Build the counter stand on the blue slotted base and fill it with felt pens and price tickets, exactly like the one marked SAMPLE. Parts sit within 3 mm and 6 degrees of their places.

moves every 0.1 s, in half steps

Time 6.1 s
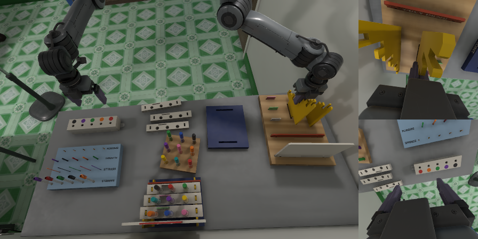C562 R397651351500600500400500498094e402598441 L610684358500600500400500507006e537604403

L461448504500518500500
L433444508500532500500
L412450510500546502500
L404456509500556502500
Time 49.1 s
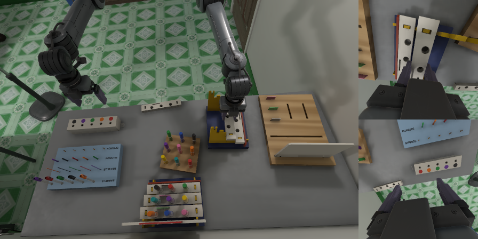C562 R397651351500600500400500498094e402598441 L536687344500600500400500504041e518603429

hold
hold
L500490500
L498470502
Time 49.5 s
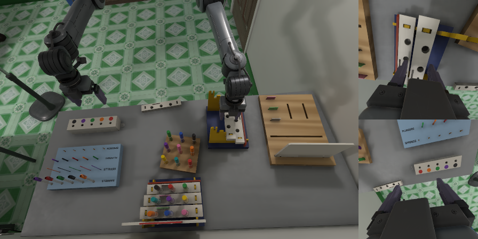C562 R397651351500600500400500498094e402598441 L536686344500600500400500504054e518603429

L485450510500494500500
L467438522500484500500
L450432530500474498500
L440430535500464496500
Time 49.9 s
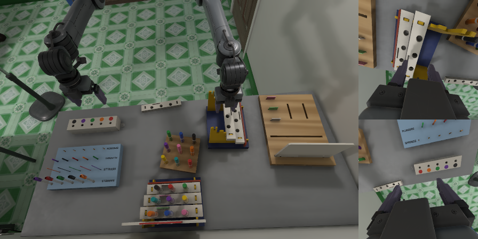C562 R397651351500600500400500498094e402598441 L529673349501600500400501492054e517601437

L433434540500456496500
L426442544500450496500
L418454545500446496500
L412470548500442496500
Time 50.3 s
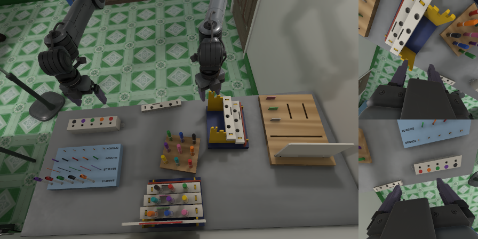C562 R397651351500600500400500498094e402598441 L512660358504600500410504456054e536596444

L409490552500438496500
L411508554498438498500
L411524552498436500500
L412536550498436500500
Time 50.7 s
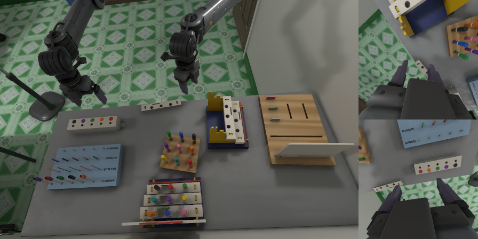C562 R397651351500600500400500498094e402598441 L493661370506600502440505420054e553596431

L413544542496438500500
L417552535496442502500
L420564527495446505500
L423574521497450506500
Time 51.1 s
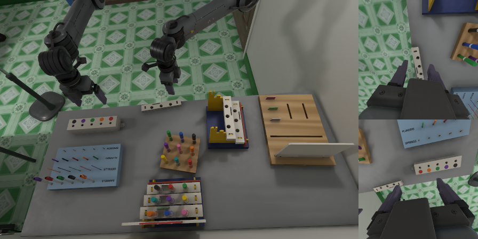C562 R397651351500600500400500498094e402598441 L474673378505600501482502402054e546601422

L432580514497456506500
L439584505497464506500e409508534
L449586502498474504500
L460582495498486504500
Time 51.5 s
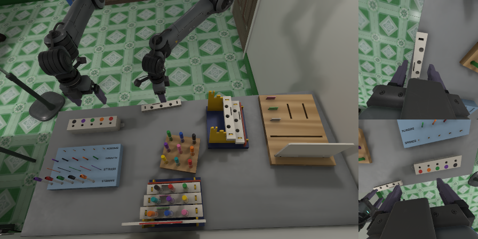C562 R397651351500600500400500498094e402598441 L461691380501600501510500401054e525603428

L470568495
L480548496
L488526497
hold
